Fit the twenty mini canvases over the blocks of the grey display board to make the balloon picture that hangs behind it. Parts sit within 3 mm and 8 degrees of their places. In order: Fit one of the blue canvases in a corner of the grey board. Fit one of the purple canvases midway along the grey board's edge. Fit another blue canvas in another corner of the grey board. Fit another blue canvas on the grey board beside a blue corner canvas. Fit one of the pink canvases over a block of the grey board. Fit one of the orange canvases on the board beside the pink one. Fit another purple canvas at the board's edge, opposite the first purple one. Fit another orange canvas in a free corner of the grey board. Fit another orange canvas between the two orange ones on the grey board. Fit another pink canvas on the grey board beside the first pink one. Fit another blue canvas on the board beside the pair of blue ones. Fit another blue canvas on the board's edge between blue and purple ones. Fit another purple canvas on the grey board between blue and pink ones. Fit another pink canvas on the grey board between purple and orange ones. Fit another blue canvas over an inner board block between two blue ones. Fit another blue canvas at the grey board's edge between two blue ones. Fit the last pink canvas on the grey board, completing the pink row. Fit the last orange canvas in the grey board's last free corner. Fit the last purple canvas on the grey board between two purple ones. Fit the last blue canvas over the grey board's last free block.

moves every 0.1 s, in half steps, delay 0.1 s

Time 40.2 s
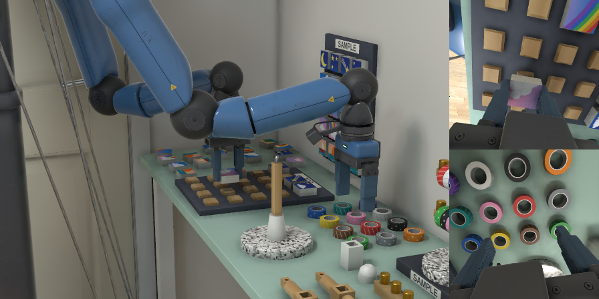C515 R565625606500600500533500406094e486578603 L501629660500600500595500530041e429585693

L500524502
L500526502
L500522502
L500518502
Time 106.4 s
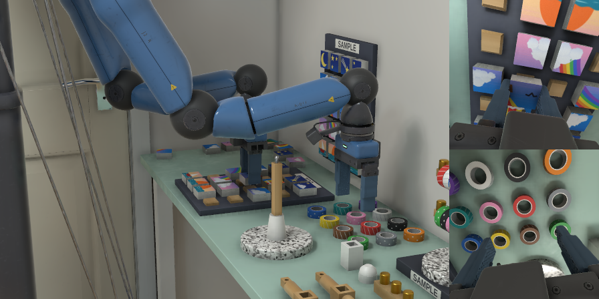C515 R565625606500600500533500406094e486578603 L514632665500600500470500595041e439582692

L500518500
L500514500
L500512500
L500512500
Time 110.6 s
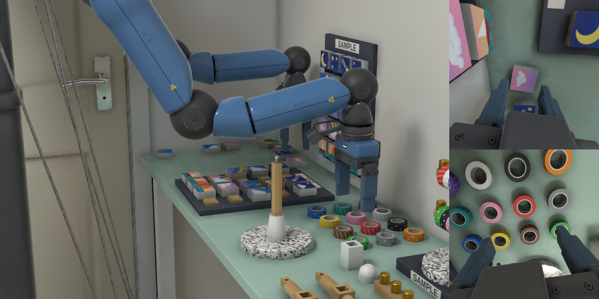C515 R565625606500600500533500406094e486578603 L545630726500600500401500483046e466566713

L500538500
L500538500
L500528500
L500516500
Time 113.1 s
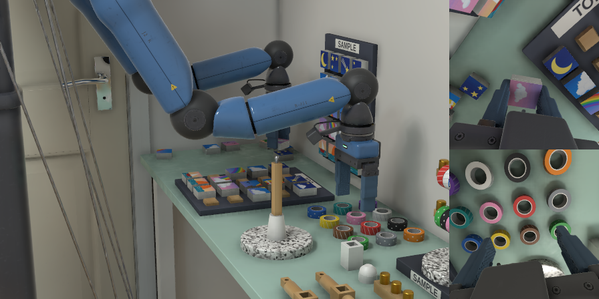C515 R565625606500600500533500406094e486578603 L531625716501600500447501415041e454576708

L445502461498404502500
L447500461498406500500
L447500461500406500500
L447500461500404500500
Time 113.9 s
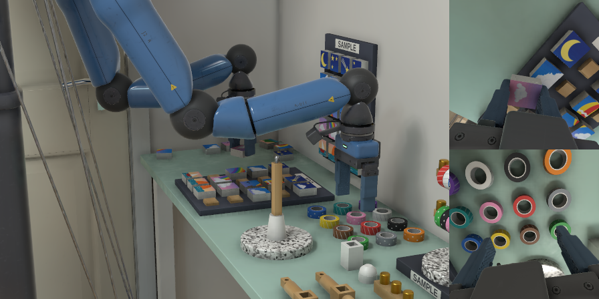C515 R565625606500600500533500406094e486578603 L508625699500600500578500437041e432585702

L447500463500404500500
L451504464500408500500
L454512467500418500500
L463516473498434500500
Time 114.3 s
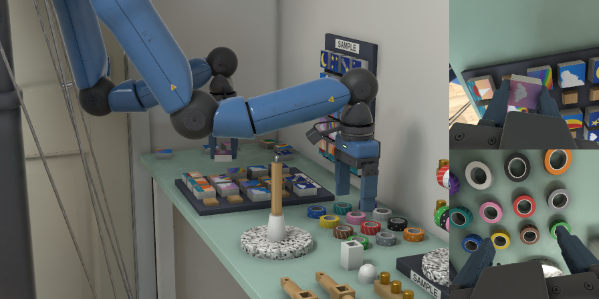C515 R565625606500600500533500406094e486578603 L497625690500600501600500501041e422588701

L477518483498456500500
L488514491500476500500
hold
hold
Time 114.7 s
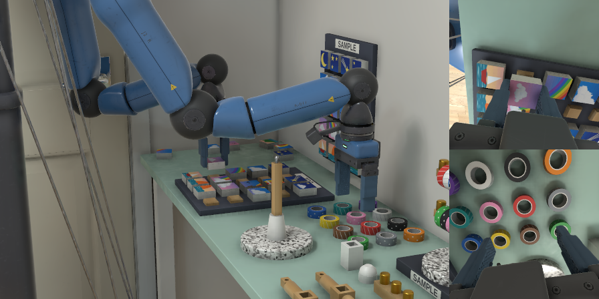C515 R565625606500600500533500406094e486578603 L492629687500600500595500530041e416589702

L500500500
hold
L500506502
L500518502
L500526502500498500500
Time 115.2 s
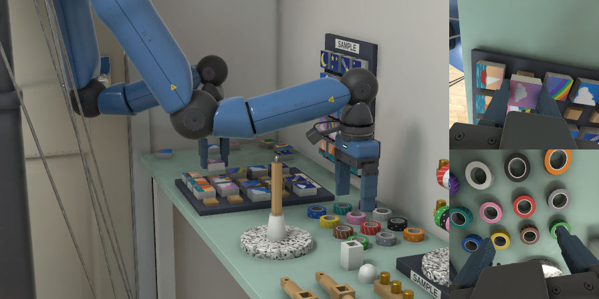C515 R565625606500600500533500406094e486578603 L492630687500600500595499530041e416589702

L500524502
L500520500
L500518500
L500514500
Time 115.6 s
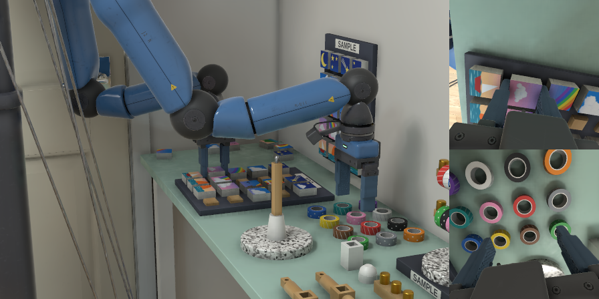C515 R565625606500600500533500406094e486578603 L492635687500600500595500531041e415589702

L500510500
L500508500
hold
L500504500500500500500
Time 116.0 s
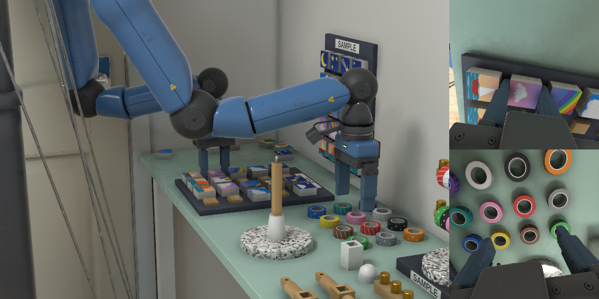C515 R565625606500600500533500406094e486578603 L492637688500600500595500531041e414589702

hold
hold
L500500500
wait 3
L500500500500500500510
L500500500500500500505
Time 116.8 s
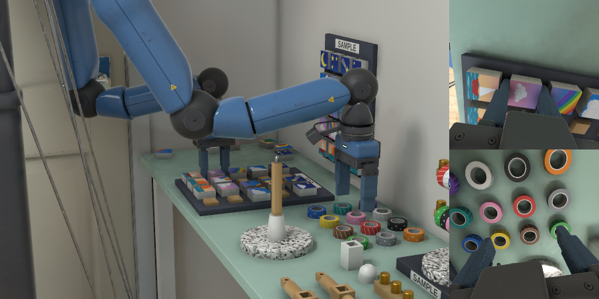C515 R565625606500600500533500406094e486578603 L492637688500600500595500531041e414589702

hold
hold
hold
hold
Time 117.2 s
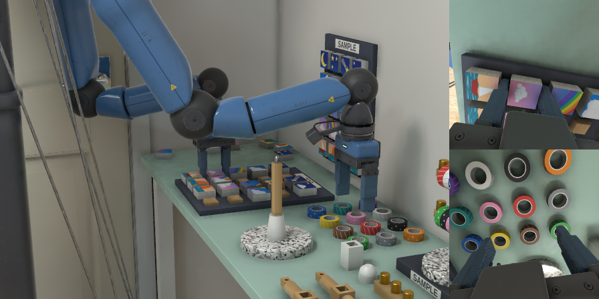C515 R565625606500600500533500406094e486578603 L492637688500600500595500531046e414589702

L500490500
L500468500
L499452506
L500452520
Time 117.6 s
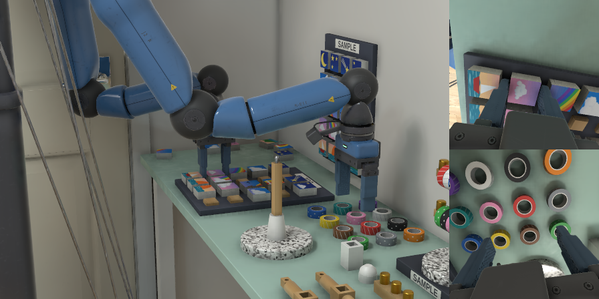C515 R565625606500600500533500406094e486578603 L492634688500600500595500531046e415589702

L498462545
L495480577
L493496603
L493502621
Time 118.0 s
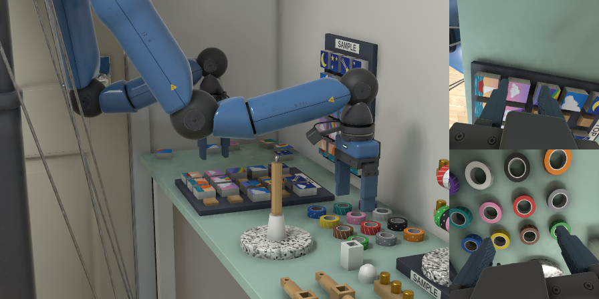C515 R565625606500600500533500406094e486578603 L492626697500600500595500531046e415589703

L493500630
L495500632
L494500634
L492500634
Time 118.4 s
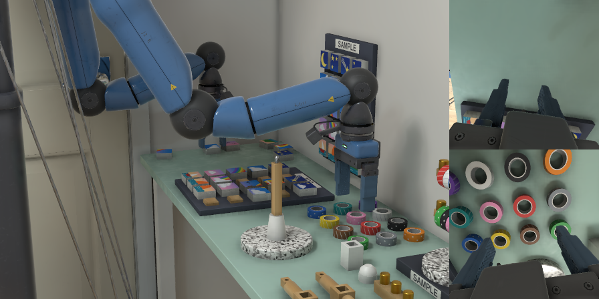C515 R565625606500600500533500406094e486578603 L490626725500600499595500531046e416589706

L493502630
L494510620
L496516598
L497518567
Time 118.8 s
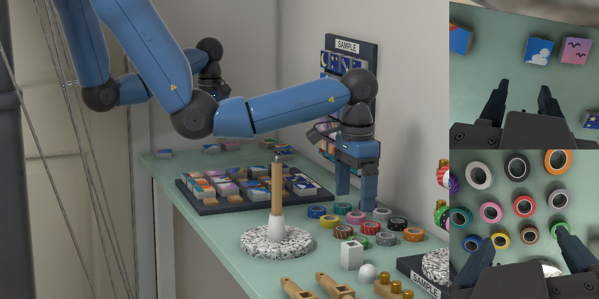C515 R565625606500600500533500406094e486578603 L488627753500600499595500531046e422587713

L499514539
L499508514
hold
L500500500
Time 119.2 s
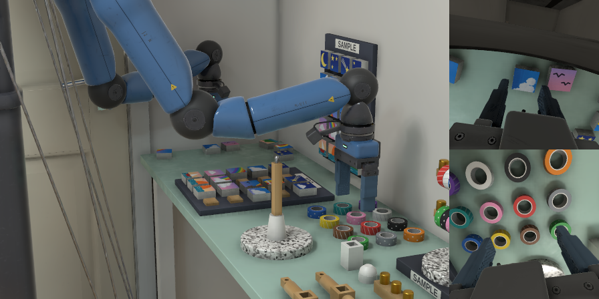C515 R565625607500600500533500406094e486578603 L488630762500600500595500531046e424586716

hold
L502506500500500500504
L504520501
L504534501
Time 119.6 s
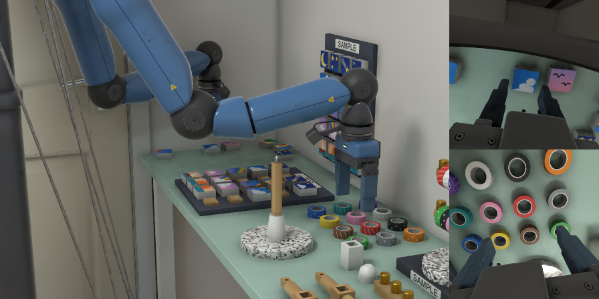C515 R565625606500600500533500406094e486578603 L488630763500600500595500531046e424586716

L502538500
L500534500
L500526500
L500514500
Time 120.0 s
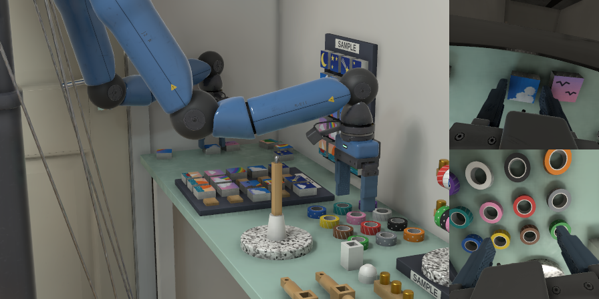C515 R565625606500600500533500406094e486578603 L488638763500600500595500531050e424586716

L500506500
hold
hold
L500498500500500500460
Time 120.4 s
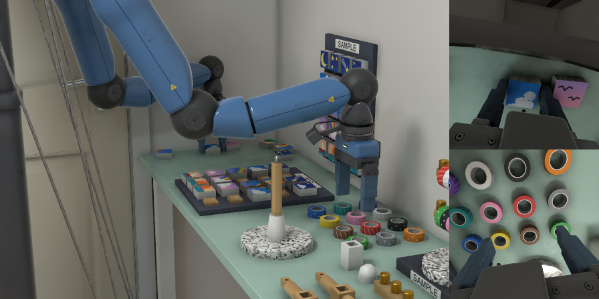C515 R565625606500600500533500406094e486578603 L488640763500600500595500531050e424586716

L500498500500500500460
L500500500500500500460
hold
L498500500500500500460
L498498500500500500490
L500498500500500500490
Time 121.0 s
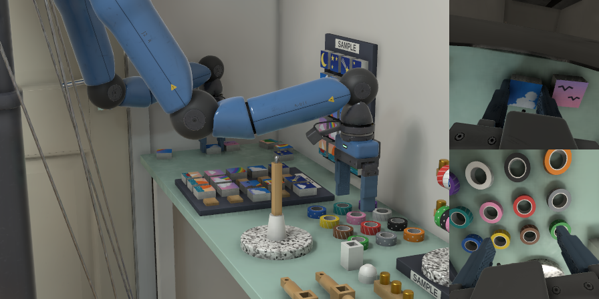C515 R565625606500600500533500406094e486578603 L488640763500600500595500531041e424586716

L500480500500500500490
L500458500
L504440493500508500500
L506430483500518500500
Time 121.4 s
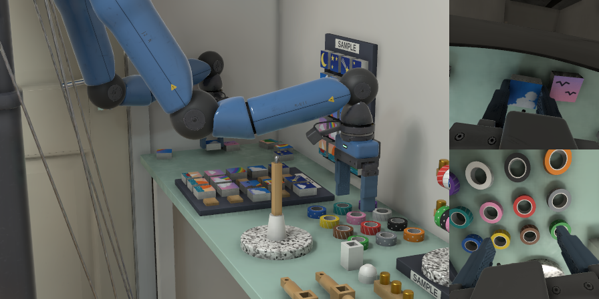C515 R565625606500600500533500406094e486578603 L488636763500600500595500531041e424586716

L514446464500538500500
L522476448500560500500
L528494432500576502500
L532498423500586502500
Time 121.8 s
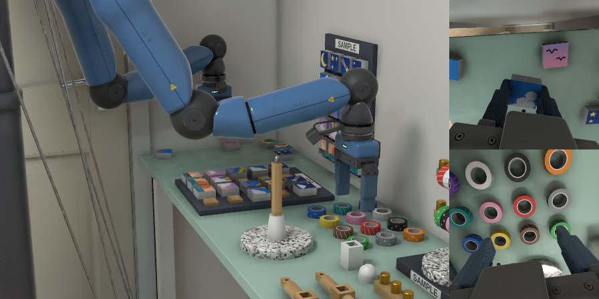C515 R565625606500600500533500406094e486578603 L492625755500600501600500502041e425586715

L535500420498590500500
L535500420498590500500
L533500419500590500500
L533498419500590500500
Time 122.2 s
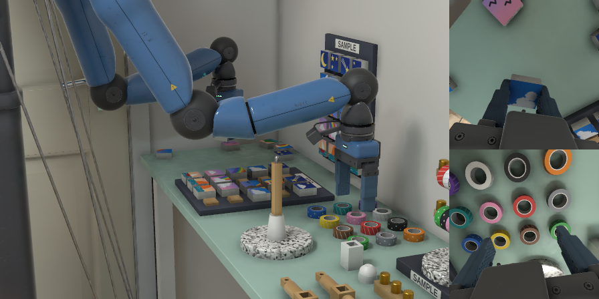C515 R565625606500600500533500406094e486578603 L499625738500600500580500440041e427586711

L533498419498590500500
L534500422498590500500
L534500422498590500500
L533500419498590500500
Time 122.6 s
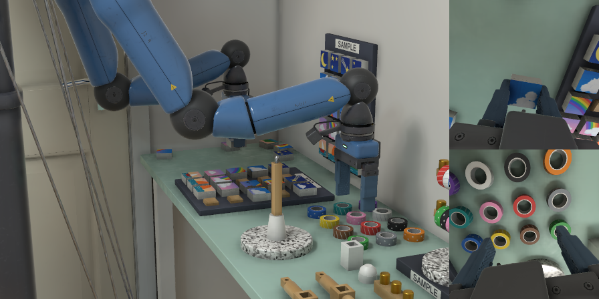C515 R565625606500600500533500406094e486578603 L507625721500600500523501403041e430586707

L533500419500590500500
L533500419500590500500
L535498420498590500500
L534500422498590500500
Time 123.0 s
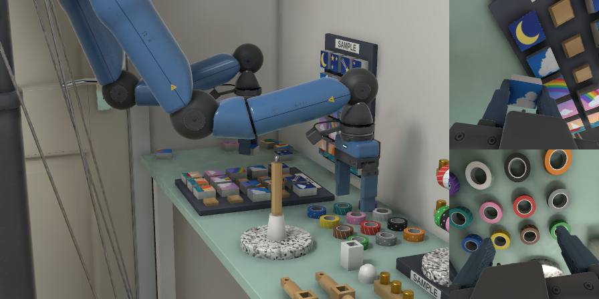C515 R565625606500600500533500406094e486578603 L514625703500600501456500410041e437584703

L531504427500584500500
L527512434500574500500
L519516451498556500500
L511516470498536498500
